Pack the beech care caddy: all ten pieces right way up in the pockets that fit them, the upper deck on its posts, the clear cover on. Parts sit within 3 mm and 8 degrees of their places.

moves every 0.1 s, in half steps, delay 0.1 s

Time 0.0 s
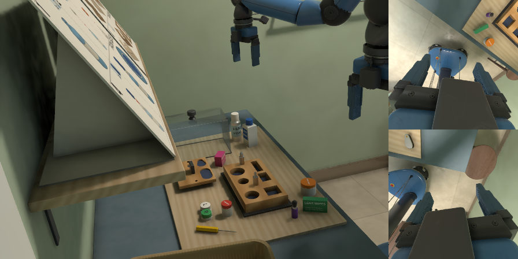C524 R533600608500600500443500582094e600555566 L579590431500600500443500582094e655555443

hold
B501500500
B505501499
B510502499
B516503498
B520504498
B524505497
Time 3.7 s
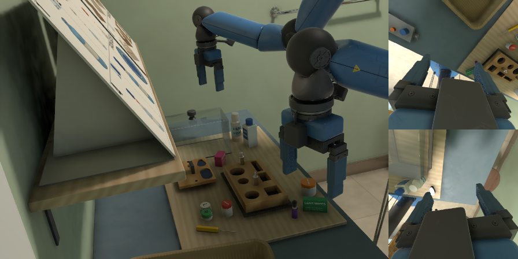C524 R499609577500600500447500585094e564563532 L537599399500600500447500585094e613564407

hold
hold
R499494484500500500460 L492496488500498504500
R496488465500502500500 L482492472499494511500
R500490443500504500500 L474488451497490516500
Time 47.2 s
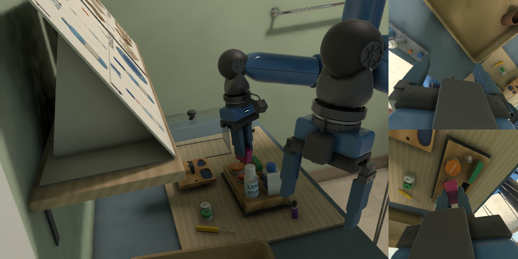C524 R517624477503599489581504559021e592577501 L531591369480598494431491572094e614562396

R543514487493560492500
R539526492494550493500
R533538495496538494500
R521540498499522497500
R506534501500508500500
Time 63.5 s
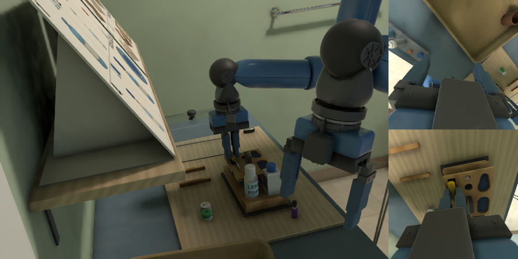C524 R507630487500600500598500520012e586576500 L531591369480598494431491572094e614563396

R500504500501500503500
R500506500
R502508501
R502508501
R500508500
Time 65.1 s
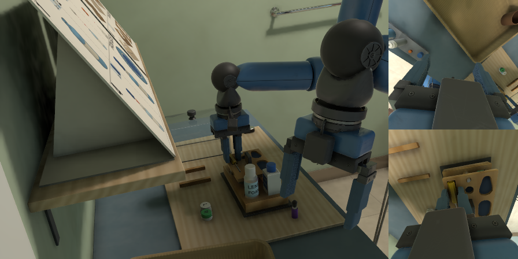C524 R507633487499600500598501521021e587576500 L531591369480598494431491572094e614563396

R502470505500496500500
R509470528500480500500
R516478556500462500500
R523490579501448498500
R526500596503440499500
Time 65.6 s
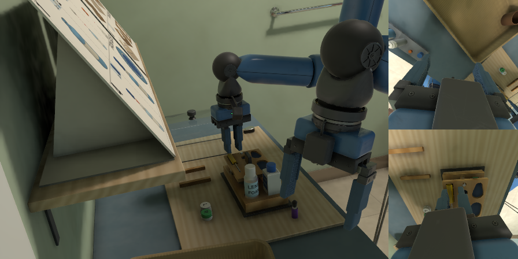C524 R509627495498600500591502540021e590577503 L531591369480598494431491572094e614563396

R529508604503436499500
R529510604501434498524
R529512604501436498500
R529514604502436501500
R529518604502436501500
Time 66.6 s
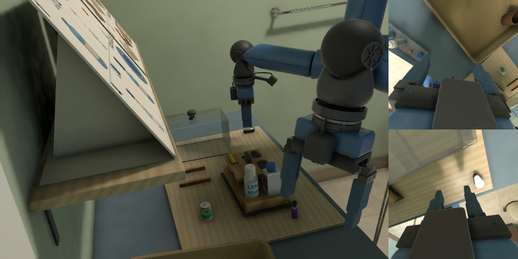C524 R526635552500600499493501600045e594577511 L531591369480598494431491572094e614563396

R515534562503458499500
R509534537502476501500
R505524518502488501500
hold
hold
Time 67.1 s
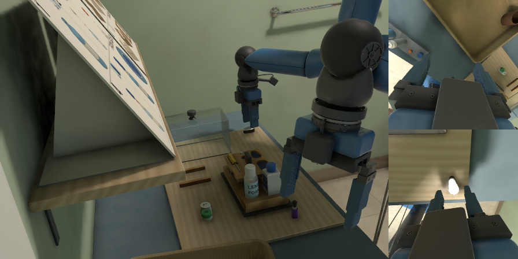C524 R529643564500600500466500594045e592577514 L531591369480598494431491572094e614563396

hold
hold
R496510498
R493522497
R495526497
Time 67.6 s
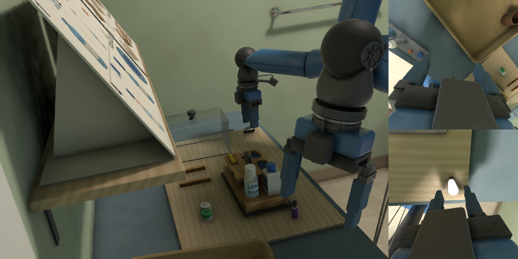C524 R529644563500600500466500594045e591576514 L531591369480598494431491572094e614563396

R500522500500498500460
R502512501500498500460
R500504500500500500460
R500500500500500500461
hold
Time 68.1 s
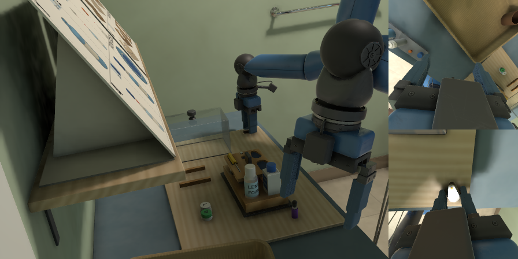C524 R528648563500600500466500594024e590576515 L531591369480598494431491572094e614562396

hold
R500496500500502500500
R499484497
R500470491500508500500
R501466465500526500500
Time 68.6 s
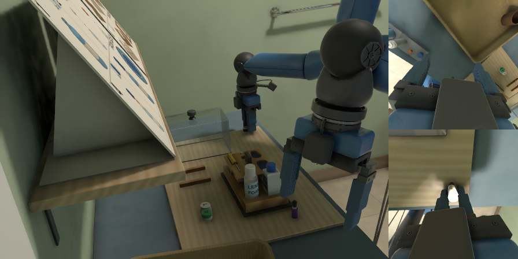C524 R528645562500600500468500595024e591576514 L531591369480598494431491572094e614563396

R498466437500544500500
R495466416500556500500
R494468403498564499500
R494472398498568499500
R494476398498568499500
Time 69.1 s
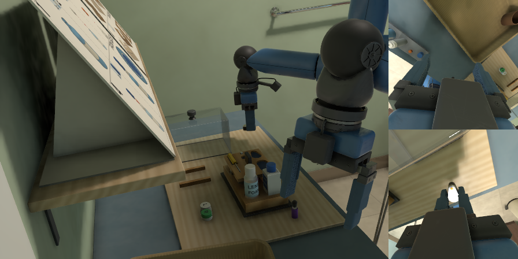C524 R527636539500600501522499598024e599578506 L531591369480598494431491572094e614562396

R495476396497568501500
R493476396499568502500
R494478394500568500500
R493478396498568499500
R494480398497566501500
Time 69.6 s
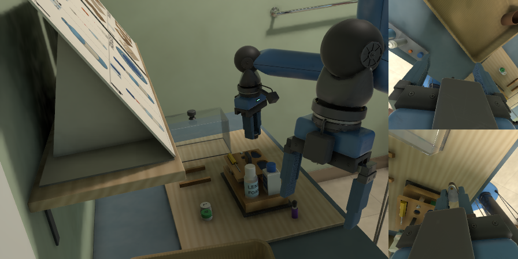C524 R525630511500600501576499564024e604578504 L531591369480598494431491572094e614562396

R494482403497564501500
R497488417497558501500
R496494437498546499500
R497506459498530499500
R497514479499514502500
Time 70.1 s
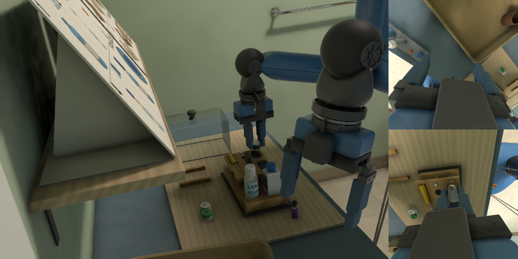C524 R524628491500600500597499522024e602578503 L531591369480598494431491572094e614562396

R499512493499506502500
hold
hold
hold
R500502500
R499506502498498499500
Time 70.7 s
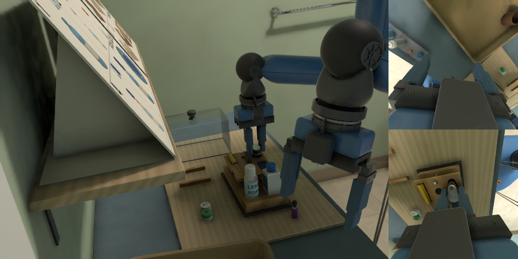C524 R524629490500600500598500520024e602578503 L531591369480598494431491572094e614563396

R499508502
R499508502
R502508501
R502508501
R500506500
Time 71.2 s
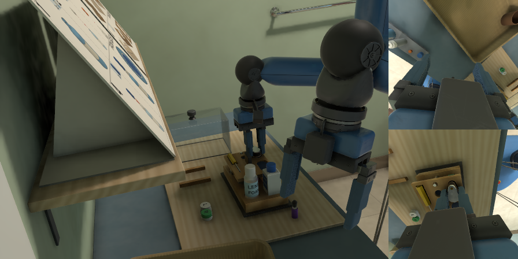C524 R524631490500600499598500521024e602578503 L531591369480598494431491572094e614563396

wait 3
R500498500500500500510
R502498501500500500508
hold
R500500500
hold
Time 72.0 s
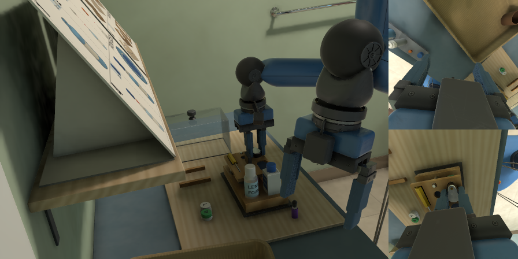C524 R524632490500600499598500521030e602578503 L531591369480598494431491572094e614562396

hold
R500488500
R500470500
R485458500
R460458495500502500500
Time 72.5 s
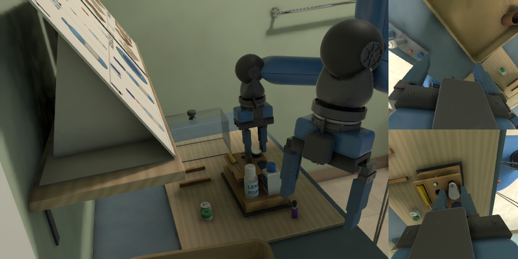C524 R523628490500600499598500521032e601578503 L531591369480598494431491572094e614563396

R437470484500506500500
R417490470501508498500
R409504454501508498516
R415512441500508500500
R424518430499508502500
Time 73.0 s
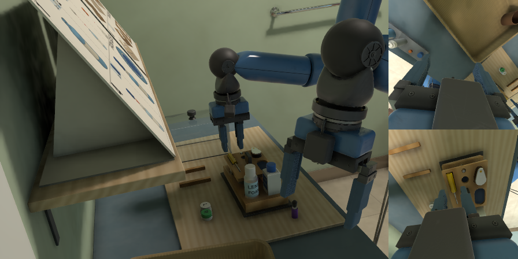C524 R503624482501600500599499515032e578574498 L531591369480598494431491572094e614563396

R435522421499508502500
R446526416501508503500
R458532410501508503500
R472540412499506502500
R487548423499504502500
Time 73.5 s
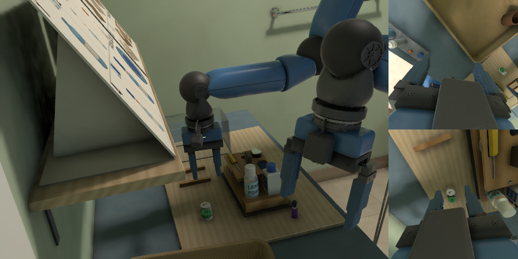C524 R487632460500600501600500507048e561565486 L531591369480598494431491572094e614563396

R497548444499504502500
R502544468
R503530488
R503512497
hold
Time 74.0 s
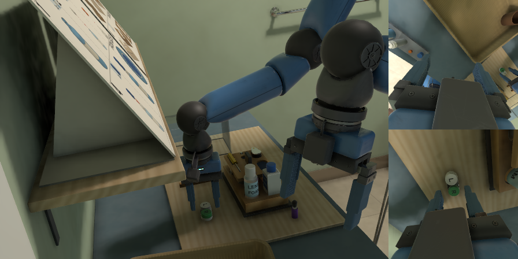C524 R486642449500600501600500505048e556561481 L531591369480598494431491572094e614563396

hold
hold
R501512498
R499524497498500499500
R498528499
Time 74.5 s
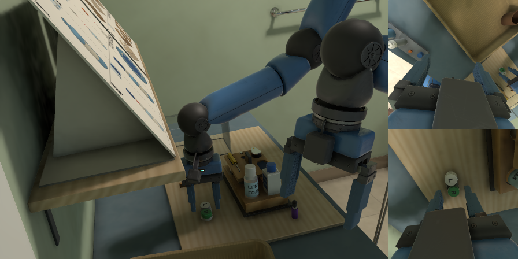C524 R487644449500600500600500505048e555560481 L531591369480598494431491572094e614563396

R500524500
R500512500
hold
hold
R502500501500500500460
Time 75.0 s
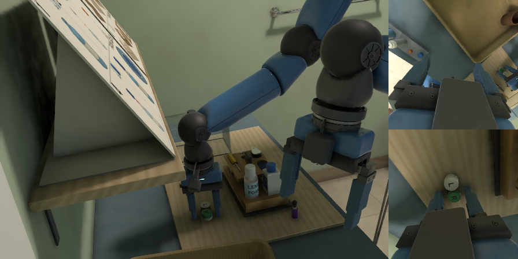C524 R486648449500600499600500505048e553558480 L531591369480598494431491572094e614563396

R502500501500500500460
R500500500500500500460
hold
hold
R502498501500500500464
hold
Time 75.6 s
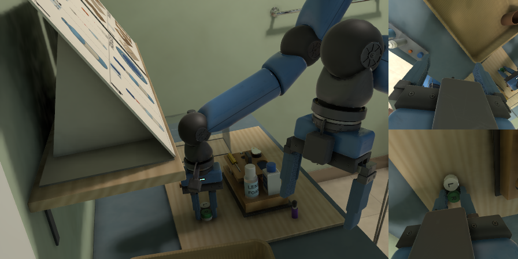C524 R486648449500600499600500505027e553559480 L531591369480598494431491572094e614563396

hold
R500496500
R500482500
R500462500
R504436502
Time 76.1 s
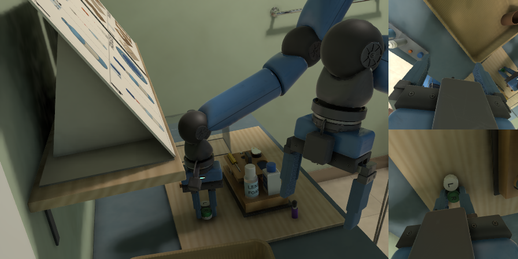C524 R486646449500600499600500505027e556560481 L531591369480598494431491572094e614563396

R507418503
R517410510501498498500
R528410515501496498500
R546422525501494498500
R561438535501494498500
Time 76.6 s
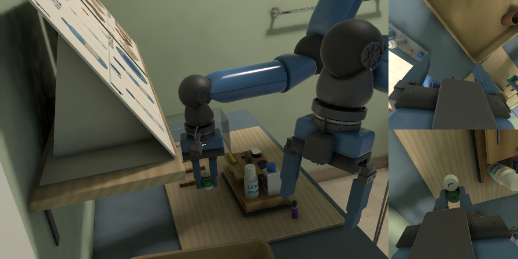C524 R491623451500600499600501507027e566567486 L531591369480598494431491572094e614562396

R575458543501494498500
R583474549501492498500
R587490551501490498500
R586504548500492500500
R582520547500492500500
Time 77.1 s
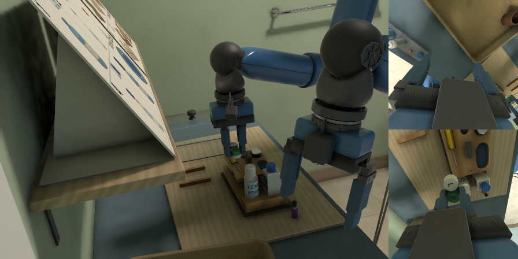C524 R513614464500600499599501515027e587576496 L531591369480598494431491572094e614562396

R573532542501492498500
R552546531501494498500
R531556519
R514550509500498500500
R504536502
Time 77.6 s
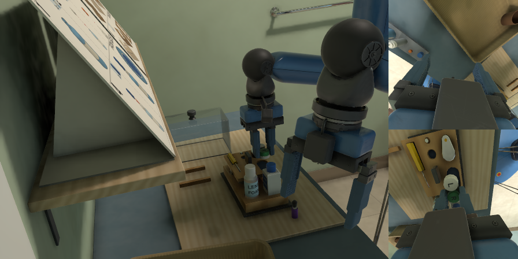C524 R528626472500600499598500520027e601578502 L531591369480598494431491572094e614562396

R500520500
hold
hold
hold
hold
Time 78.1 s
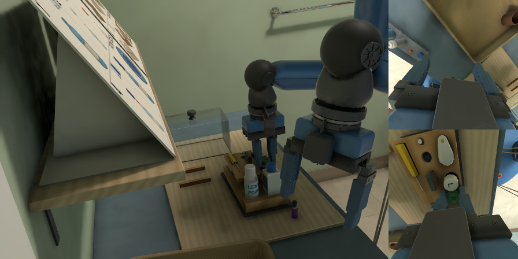C524 R527630472500600499598500520027e601578502 L531591369480598494431491572094e614563396

hold
R500504500
R501508498499498502500
R503508499
R502506501
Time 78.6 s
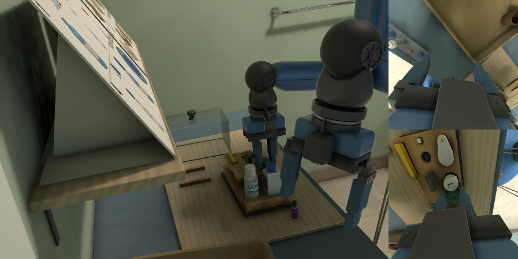C524 R528631472499600499598501521027e602578503 L531591369480598494431491572094e614563396

R500506500
R500508500
hold
hold
hold
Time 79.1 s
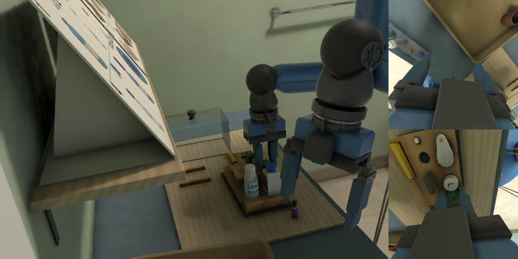C524 R528632472499600499598501521027e602578503 L531591369480598494431491572094e614563396

R500500500500500500510
R500500500500500500508
hold
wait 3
R500490500
R500476500
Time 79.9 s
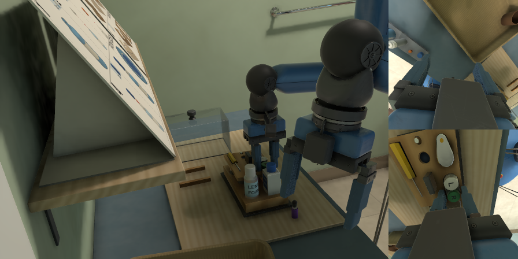C524 R528632472499600499598501521035e602578503 L531591369480598494431491572094e614563396

R513472501
R532480502500498500500
R557488500500496500500
R581494496500492500500
R590500482500490500500
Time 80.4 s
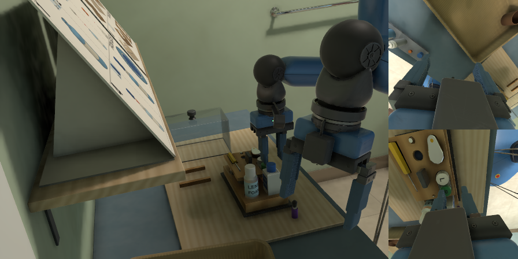C524 R537627472499600499597501523035e612578507 L531591369480598494431491572094e614562396

R587506465500488500500
R566510449501484498500
R536514433501484498500
R499516422501484498500
R468516417501486498500
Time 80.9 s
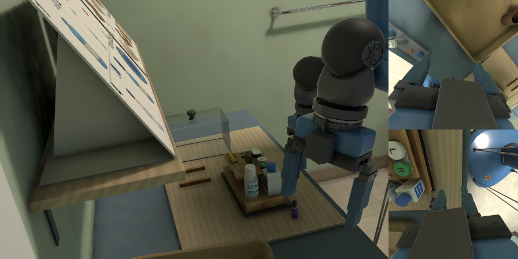C524 R554629461499600500594501535035e615577512 L532591369480598494431491572094e614562396

R450516422499488497500
R443514436498490499500
R450514455
R463514470500496500500
R479512484
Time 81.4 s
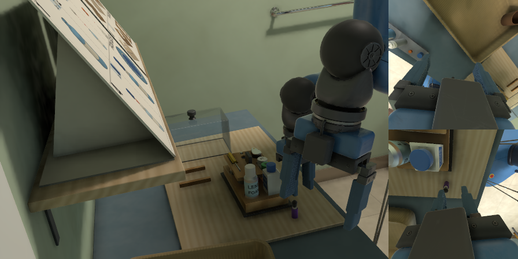C524 R541634442500600500590500544035e597577496 L531591369480598494431491572094e614563396

hold
hold
R500498500
hold
R500506500
R497516501497500501500
